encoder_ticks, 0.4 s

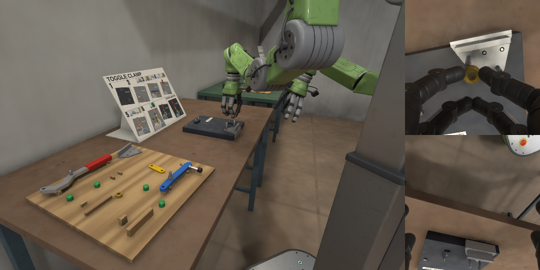R joints -5 -45 58 97 155 123 -8, 371 -98 111, 15 31 -94, -91 42 0, 126, tips 18 -74 147, 18 74 147, -18 74 147, -18 -74 147. L joints -12 -15 65 54 48 -131 -1, 486 110 97, 0 0 -100, -49 87 0, 12, tips 19 13 146, 18 -15 146, -18 -5 146, -18 6 146. Torso joints 805. Base. Camera -330 617 391, 84 -38 -39, -40 -91 1
1992,1532,2713,3149,3814,3443,1953,126,18,-74,147,18,74,147,-18,74,147,-18,-74,147,1909,1880,2790,2658,2591,554,2041,12,19,13,146,18,-15,146,-18,-5,146,-18,6,146,805,0,0,2048

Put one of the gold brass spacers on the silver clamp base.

1992,1532,2713,3149,3814,3443,1953,126,18,-74,147,18,74,147,-18,74,147,-18,-74,147,1904,1890,2774,2655,2581,573,2035,0,19,4,143,18,-3,142,-18,5,141,-18,-5,141,805,0,0,2048
